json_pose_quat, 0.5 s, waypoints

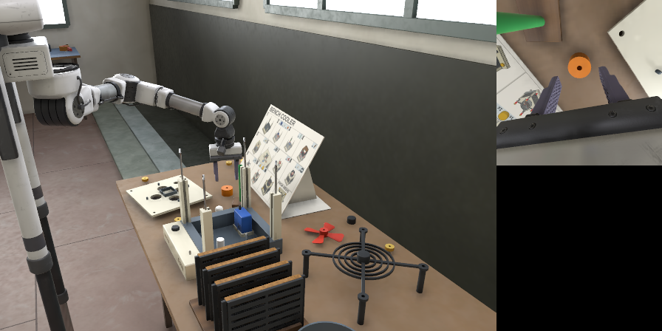R 741 71 70, 0 0 -100, -96 29 0, 60. Base. Camera 231 -1260 725, 38 84 -40, 91 -42 -2
{"arm": {"position": [0.741, 0.071, 0.070], "rotation": [0.000, -0.596, 0.803, 0.000], "gripper": 0.060}, "base": [0.000, 0.000, 0.000]}

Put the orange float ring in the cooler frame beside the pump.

{"arm": {"position": [0.741, 0.071, 0.021]}}
